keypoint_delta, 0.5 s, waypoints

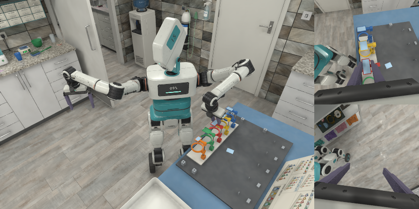R -530 845 1016, 0 100 0, -100 0 -8, 128. L 324 902 902, 32 91 28, 71 -3 -71, 32. Base. Camera 1079, -3 64 77, 100 5 0

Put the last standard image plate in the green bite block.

L501487498516499483484501516 B500500500
